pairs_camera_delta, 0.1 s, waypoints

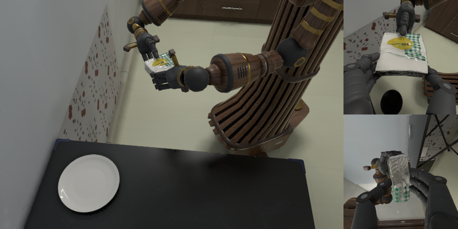R -62 -214 1160, 41 75 -52, -1 58 82, 36, tips 0 -27 145, 23 26 146, 0 26 146, -23 27 147. L -13 -147 1097, -37 -18 91, 88 -39 29, 93, tips 0 58 145, 23 -52 146, 0 -53 146, -23 -49 146. Camera 1713, 1 -58 -82

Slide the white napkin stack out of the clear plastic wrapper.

R: position x=-1 y=-1 z=+1 rotation rx=+0.1 ry=+0.0 rz=+0.0 grip=-3 thumb thumb_x=+0 thumb_y=+0 thumb_z=+0 index index_x=+0 index_y=+0 index_z=+0 middle middle_x=+0 middle_y=-2 middle_z=+0 ring ring_x=+0 ring_y=-1 ring_z=+0 | L: position x=+0 y=+0 z=+0 rotation rx=+0.3 ry=-0.3 rz=-0.4 grip=-13 thumb thumb_x=+0 thumb_y=-3 thumb_z=+1 index index_x=+0 index_y=+3 index_z=+0 middle middle_x=+0 middle_y=+3 middle_z=+0 ring ring_x=+0 ring_y=+1 ring_z=+1
